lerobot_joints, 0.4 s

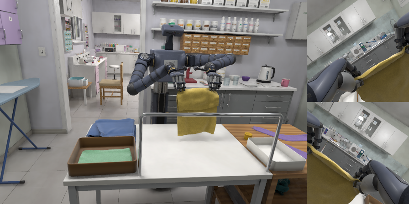R joints 50 26 -42 116 5 -84 53, 627 -118 333, 54 5 -84, 84 -8 53, 0, tips 15 37 125, 23 54 127, 2 49 126, -12 44 120, -28 49 109. L joints 101 38 -104 105 26 -45 88, 659 62 336, 49 -23 -84, -82 22 -54, 2, tips 16 -35 125, 21 -51 126, 5 -53 126, -12 -45 121, -28 -49 109. Torso joints 743. Base. Camera 1665 -623 614, -91 28 -31, 28 96 4
{"right_j1.pos": 50.5, "right_j2.pos": 26.3, "right_j3.pos": -41.9, "right_j4.pos": 115.7, "right_j5.pos": 5.3, "right_j6.pos": -84.4, "right_j7.pos": 52.6, "right_grip.pos": 0, "right_thumb_x.pos": 14.9, "right_thumb_y.pos": 36.9, "right_thumb_z.pos": 124.8, "right_index_x.pos": 22.9, "right_index_y.pos": 54.0, "right_index_z.pos": 126.6, "right_middle_x.pos": 1.7, "right_middle_y.pos": 49.1, "right_middle_z.pos": 125.7, "right_ring_x.pos": -11.9, "right_ring_y.pos": 43.9, "right_ring_z.pos": 119.8, "right_little_x.pos": -28.0, "right_little_y.pos": 48.6, "right_little_z.pos": 109.2, "left_j1.pos": 100.9, "left_j2.pos": 38.2, "left_j3.pos": -104.1, "left_j4.pos": 105.2, "left_j5.pos": 26.0, "left_j6.pos": -45.3, "left_j7.pos": 88.0, "left_grip.pos": 2, "left_thumb_x.pos": 16.2, "left_thumb_y.pos": -34.8, "left_thumb_z.pos": 125.3, "left_index_x.pos": 21.1, "left_index_y.pos": -51.5, "left_index_z.pos": 125.7, "left_middle_x.pos": 5.3, "left_middle_y.pos": -52.8, "left_middle_z.pos": 125.5, "left_ring_x.pos": -11.8, "left_ring_y.pos": -44.5, "left_ring_z.pos": 120.6, "left_little_x.pos": -27.9, "left_little_y.pos": -49.2, "left_little_z.pos": 109.2, "t1.pos": 743.3, "forward.pos": 0.0, "left.pos": 0.0, "turn_left.pos": 0.0}

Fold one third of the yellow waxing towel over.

{"right_j1.pos": 55.8, "right_j2.pos": 24.4, "right_j3.pos": -41.1, "right_j4.pos": 102.3, "right_j5.pos": 9.7, "right_j6.pos": -77.3, "right_j7.pos": 49.4, "right_grip.pos": 0, "right_thumb_x.pos": 18.8, "right_thumb_y.pos": 70.4, "right_thumb_z.pos": 108.7, "right_index_x.pos": 19.2, "right_index_y.pos": 34.2, "right_index_z.pos": 117.8, "right_middle_x.pos": 4.6, "right_middle_y.pos": 39.6, "right_middle_z.pos": 120.5, "right_ring_x.pos": -11.4, "right_ring_y.pos": 43.8, "right_ring_z.pos": 119.6, "right_little_x.pos": -28.0, "right_little_y.pos": 48.6, "right_little_z.pos": 109.2, "left_j1.pos": 101.8, "left_j2.pos": 31.0, "left_j3.pos": -105.2, "left_j4.pos": 89.3, "left_j5.pos": 35.0, "left_j6.pos": -37.4, "left_j7.pos": 80.9, "left_grip.pos": 0, "left_thumb_x.pos": 19.0, "left_thumb_y.pos": -69.3, "left_thumb_z.pos": 108.7, "left_index_x.pos": 19.4, "left_index_y.pos": -34.6, "left_index_z.pos": 117.8, "left_middle_x.pos": 5.1, "left_middle_y.pos": -41.9, "left_middle_z.pos": 120.2, "left_ring_x.pos": -11.3, "left_ring_y.pos": -43.7, "left_ring_z.pos": 120.2, "left_little_x.pos": -27.9, "left_little_y.pos": -49.1, "left_little_z.pos": 109.2, "t1.pos": 743.3, "forward.pos": -0.1, "left.pos": 0.0, "turn_left.pos": 0.0}
